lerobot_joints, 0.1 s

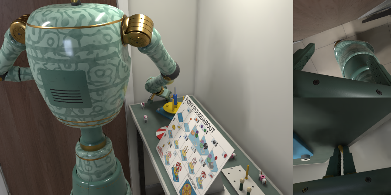R joints 39 23 -76 56 11 -59 116, 545 -280 16, 63 -32 -71, 46 89 0, 7. L joints 8 50 -60 131 47 -98 -88, 236 198 111, 21 -3 -98, -12 -99 0, 110. Torso joints 488. Base. Camera -1080 -508 866, 87 19 -46, 20 -98 -4
{"right_j1.pos": 38.8, "right_j2.pos": 22.9, "right_j3.pos": -75.8, "right_j4.pos": 55.6, "right_j5.pos": 11.1, "right_j6.pos": -59.0, "right_j7.pos": 116.1, "right_grip.pos": 6, "left_j1.pos": 8.0, "left_j2.pos": 49.8, "left_j3.pos": -60.2, "left_j4.pos": 131.0, "left_j5.pos": 47.4, "left_j6.pos": -98.5, "left_j7.pos": -87.9, "left_grip.pos": 100, "t1.pos": 487.9, "forward.pos": 0.0, "left.pos": 0.0, "turn_left.pos": 0.0}

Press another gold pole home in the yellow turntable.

{"right_j1.pos": 38.7, "right_j2.pos": 23.0, "right_j3.pos": -75.8, "right_j4.pos": 55.5, "right_j5.pos": 11.1, "right_j6.pos": -58.8, "right_j7.pos": 116.1, "right_grip.pos": 0, "left_j1.pos": 8.0, "left_j2.pos": 49.8, "left_j3.pos": -60.2, "left_j4.pos": 131.0, "left_j5.pos": 47.4, "left_j6.pos": -98.5, "left_j7.pos": -87.9, "left_grip.pos": 100, "t1.pos": 487.9, "forward.pos": 0.2, "left.pos": 0.0, "turn_left.pos": 0.0}
